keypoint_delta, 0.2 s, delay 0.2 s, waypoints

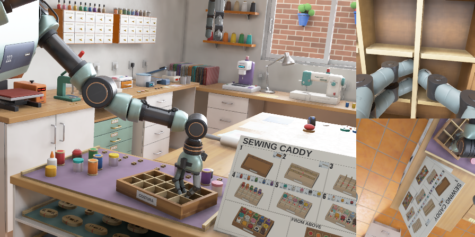R 96 22 1159, 0 100 0, -1 0 100, 126, tips 0 -75 146, 12 74 147, -12 74 147. L 63 545 1367, -7 99 8, 75 11 -65, 0, tips 0 9 145, 12 -8 146, -12 -8 146. Base. Camera 1436, 2 21 98, 100 -7 0

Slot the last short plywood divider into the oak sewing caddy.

R499500500500500500500500500 L500501500509500495495498506t500506500i500494500m500494500 B500500499
